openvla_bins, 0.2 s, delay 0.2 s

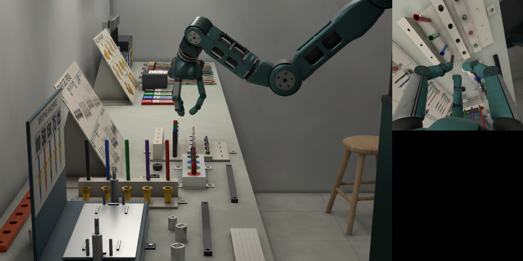R -32 -60 1887, -1 97 24, 53 21 -82, 23, tips 0 -20 152, 17 10 152, -17 10 152. Base. Camera 564, 1 -97 -25

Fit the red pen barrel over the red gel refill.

120 132 163 129 128 127 41 128 128 128 128 128 128 128 128 128 128 128 128
